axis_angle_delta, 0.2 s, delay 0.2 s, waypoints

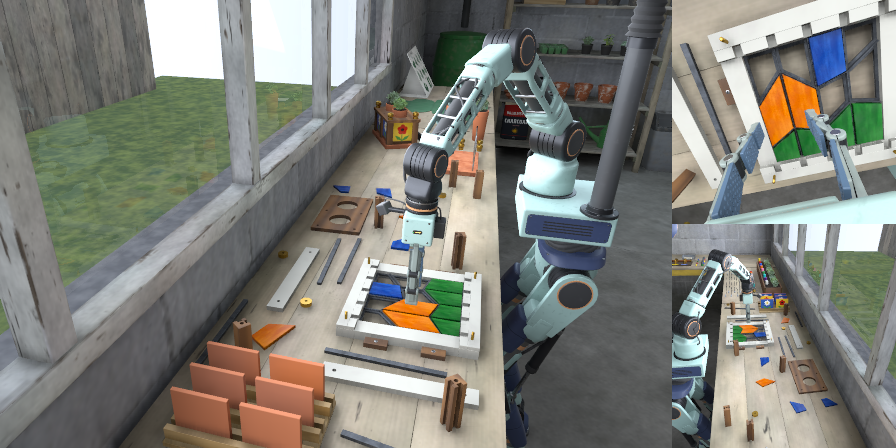R 333 487 101, 0 1 -100, 1 -100 -1, 65. Base. Camera 257 1455 708, 23 -87 -43, -97 -26 1

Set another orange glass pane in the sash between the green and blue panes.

position: 4.5 -9.2 4.0; rotation: -0.01 0.01 1.00 4.7
base: 0.0 0.0 0.0
